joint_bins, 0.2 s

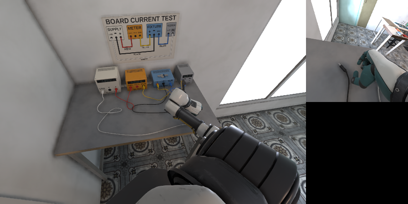R joints -7 39 94 2 -107 146, 281 -571 29, 20 -25 -95, -78 -63 0, 12, tips 17 28 106, 17 66 108, 7 43 74, -10 40 66, -22 39 60. Torso joints 435. Base. Head -40 49. Camera 49 -56 685, 51 -42 -75, -64 -77 0

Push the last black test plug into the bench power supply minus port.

156 118 94 121 123 134 32 128 128 128 128 128 128 128 128 128 128 128 128 128 128 128 128 128 128 128 128 128
